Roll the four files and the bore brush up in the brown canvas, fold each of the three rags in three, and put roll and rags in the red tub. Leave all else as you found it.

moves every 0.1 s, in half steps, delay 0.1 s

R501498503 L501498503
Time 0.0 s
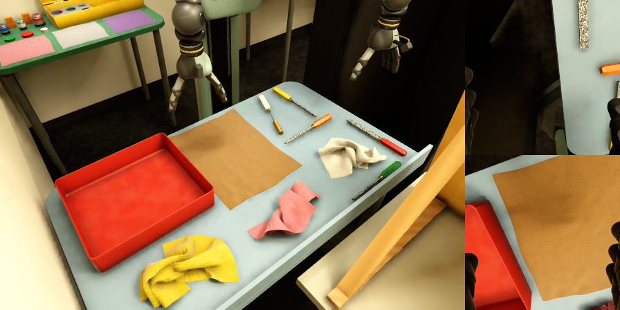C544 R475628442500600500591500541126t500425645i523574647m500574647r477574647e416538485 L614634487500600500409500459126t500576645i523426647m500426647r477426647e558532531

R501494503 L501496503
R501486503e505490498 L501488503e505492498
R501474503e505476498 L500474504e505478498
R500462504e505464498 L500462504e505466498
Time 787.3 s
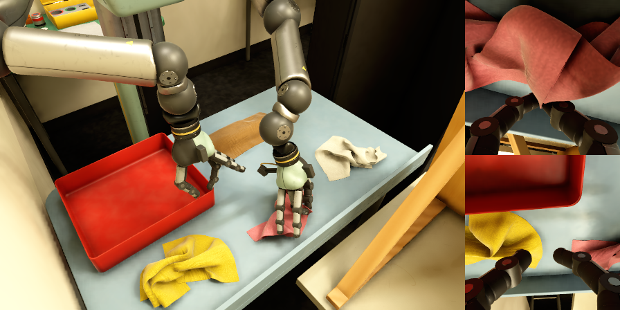C544 R482641371515597479580500560020t500480645i523602629m500518646r477601630e402552371 L545664374537589474556502583000t500508647i523403633m500491648r477403634e533582469

Li500507505r500507505
Li500507504
Li500507504
Li500507504r500503502
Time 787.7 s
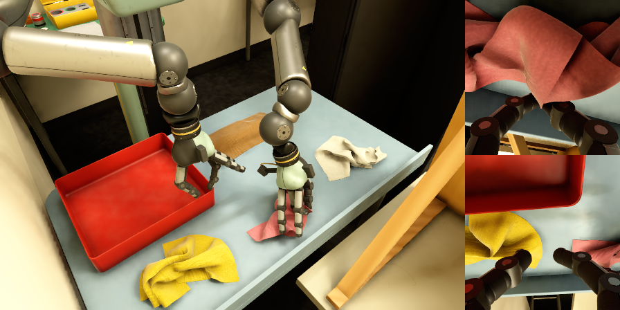C544 R482641371515597479580500560020t500480645i523602629m500518646r477601630e402552371 L545664374537589474556502583000t500508647i523412640m500491648r477411640e533582469

Li500507504r500504502
Li500506503
hold
Li500503501r500504502
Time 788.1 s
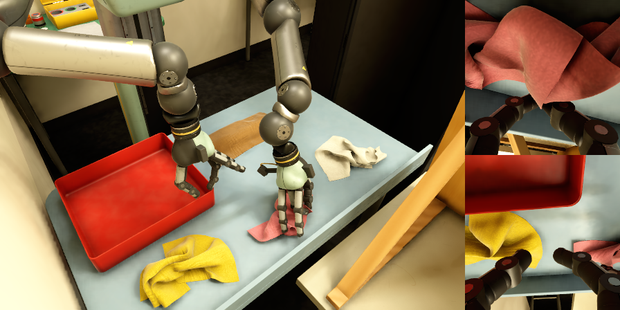C544 R482641371515597479580500560020t500480645i523602629m500518646r477601630e402552371 L545664374537589474556502583000t500508646i523419644m500491648r477415642e533582469

Li500503501r500504502
Lr500504502
Lr500503501
Lr500503501
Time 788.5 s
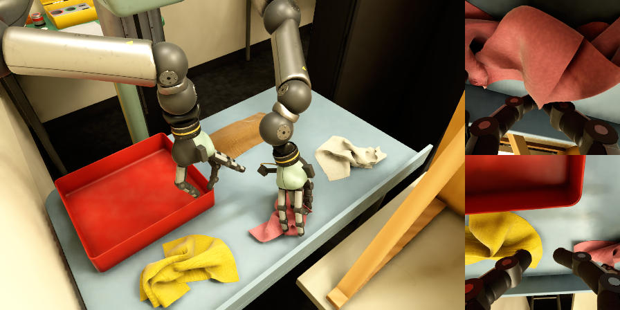C544 R482641371515597479580500560020t500480645i523602629m500518646r477601630e402552371 L545664374537589474556502583000t500508646i523422645m500491648r477419644e533582469

Lr500503501
hold
hold
hold
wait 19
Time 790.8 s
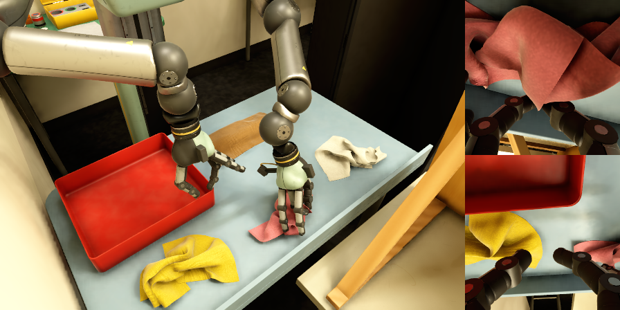C544 R482641371515597479580500560020t500480645i523602629m500518646r477601630e402552371 L545664374537589474556502583000t500507646i523423645m500490648r477422645e533582469

hold
hold
hold
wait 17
L502496504502502501500
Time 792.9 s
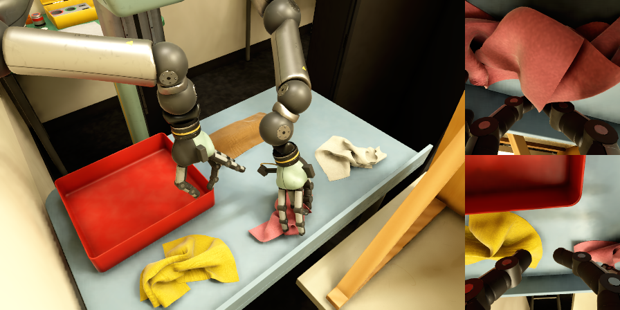C544 R482641371515597479580500560020t500480645i523602629m500518646r477601630e402552371 L545664374537589474556502583000t500507646i523423645m500490648r477422645e533582469

L503492507503506499500
R502498501 L503486507504514501500
L504482508506518502500
R503498502 L509478508507522500500
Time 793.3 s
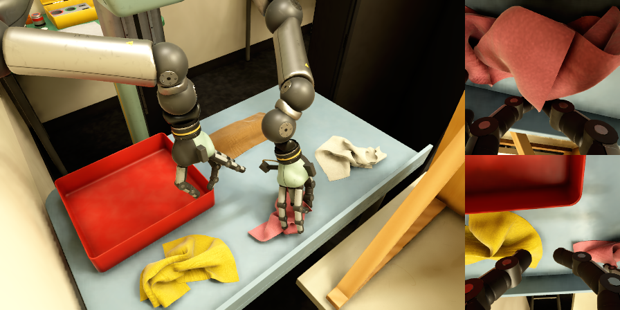C544 R482641371515597479580500560020t500480645i523602629m500518646r477601630e402552371 L546662374535590473561500579000t500507646i523423645m500490648r477422645e534581469

R503498502 L508478510509526501500
R503498502 L509478511510528499500
R502498501 L511478509510528499500
R503498499 L506482509508528498500
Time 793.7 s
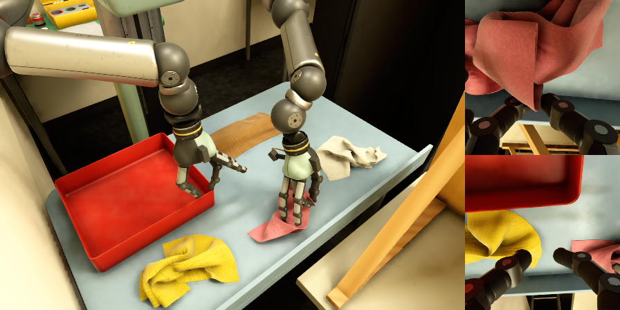C544 R483641371515597479580500560020t500480645i523602629m500518646r477601630e403552371 L548658376530592473576495565000t500507646i523423645m500490648r477422645e538578470

R504498501 L506486509508528498500
R506498502 L508488510508526498500
R504500501 L508490510507524497500
R506500499 L506492509507522497500
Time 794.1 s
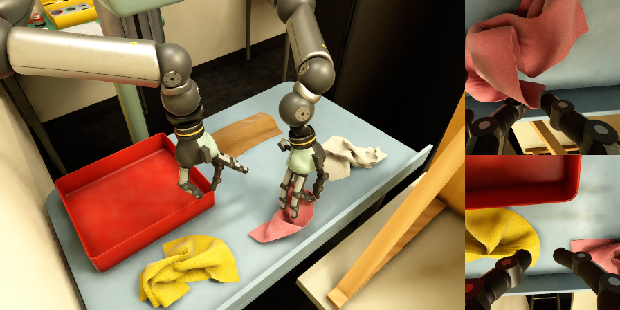C544 R484641371515597479580500560020t500480645i523602629m500518646r477601630e404552371 L549655377526593473587490548000t500507646i523423645m500490648r477422645e541575471

R507500500 L506492509507522497500
R508500498 L506492509507524497500
R510502499 L505494511508524496500
R512502501 L503492509506524494500
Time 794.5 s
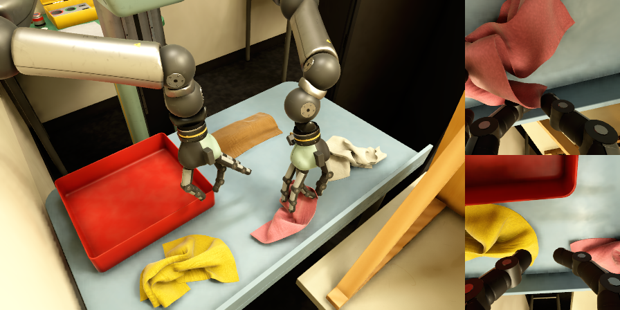C544 R485641370515597479580500560020t500480645i523602629m500518646r477601630e405552372 L551654378523594473593486534000t500507646i523423645m500490648r477422645e543573471

R513502499502500501500 L503492509505524496500
R514502497 L505492511507524497500
R514502497 L505494511507524497500
R514504497 L505494511505524496500
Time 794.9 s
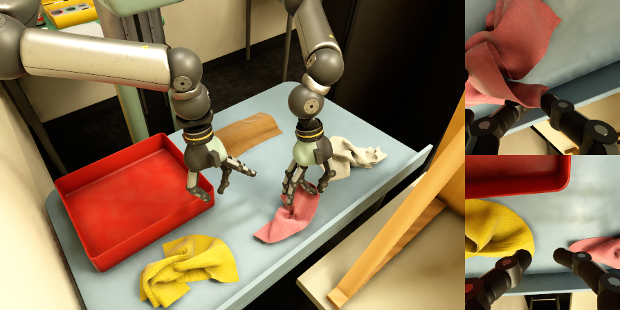C544 R489642369514597480580500560020t500480645i523602629m500518646r477601630e408552372 L552653380521594474597482513000t500506646i523423645m500490648r477422645e545570472

R516504498500500500500 L503494509506524494500
R516504498502500501500 L503494509506524494500
R517504497 L503494509505522496500
R518506498 L503496509505522496500
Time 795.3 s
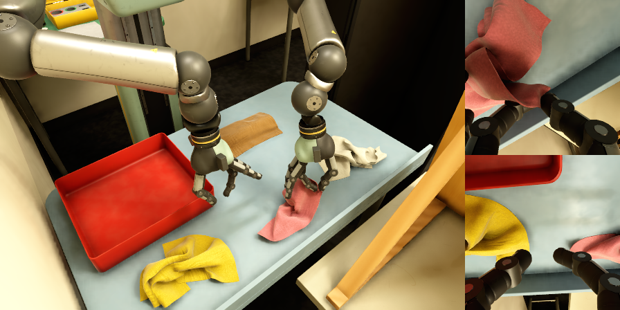C544 R492644368514597481580500560020t500480645i523602629m500518646r477601630e412553373 L553652381520595474598478496000t500506646i523423645m500490648r477422645e547568473

R518506498500500500500 L502498508506524494500
R517506497502500501500 L500496507506526494500
R517506497 L500496507506524494500
R520510499 L500498507506524494500
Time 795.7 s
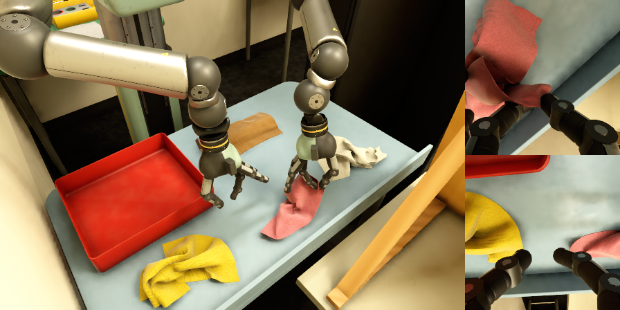C544 R496645367513597482580500560020t500480645i523602629m500518646r477601630e416554374 L554652383519595475594475478000t500506646i523423645m500490648r477422645e549567473

R524516499502500501500t500501500m500499500 L498498506508528496500
R529522500t500503499i500499501m500496499r500501499 L500498507509530494500
R532526499502500501500t500501500i500501500m500499500 L500498507507530493500
R534530499503500502500 L497498508506530494500
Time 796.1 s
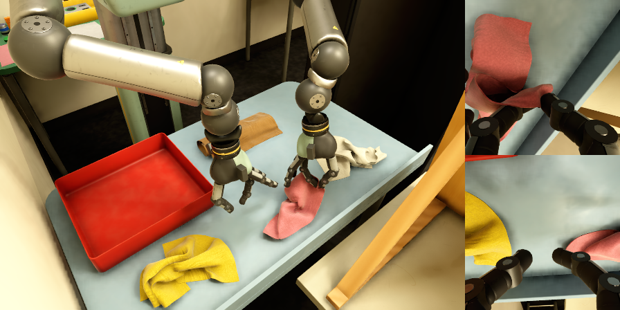C544 R502650367512598483580500560017t500481645i523602629m500517646r477601630e422556377 L554652384518596477585473455000t500506646i523423645m500490648r477422645e549565473

R534530499503500502500r500502498 L497496508506528494500
R532528499502500501500 L498496506506526494500
R526524500502500501500r500502498 L498498506505522496500
R519518500 L497498505504516498500
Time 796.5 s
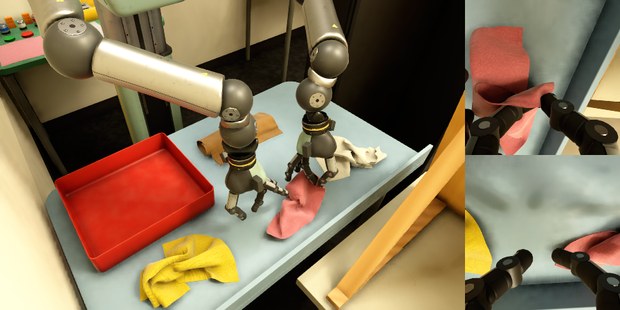C544 R510657366511598486580500559018t500481645i523602630m500517646r477601631e432559382 L554652385517596477573472437000t500506646i523423645m500490648r477422645e550563473

R511512502r500503497 L498498506504510498500
R503504502r500503497
hold
hold
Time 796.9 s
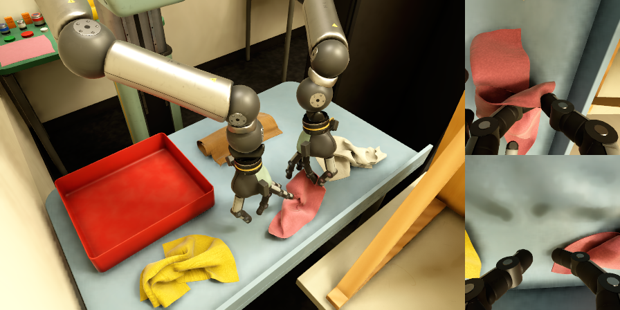C544 R512659366510598486580500559018t500481645i523602630m500517646r477601631e437561385 L554652386516596478568473432000t500506646i523423645m500490648r477422645e550562472

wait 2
L497498501
R497496501
hold
R497498501
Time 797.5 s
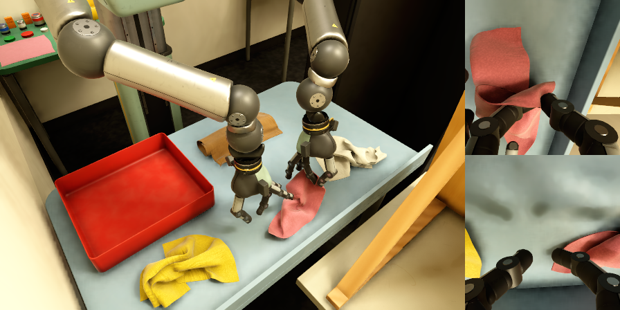C544 R512659366511598486580500559018t500481645i523602630m500517646r477601631e436561385 L553652386516596478568473432000t500506646i523423645m500490648r477422645e550562472

hold
hold
R500498500501494498500t500499500m500501500
R505500496503490495500m500502500
R509502489506484492500
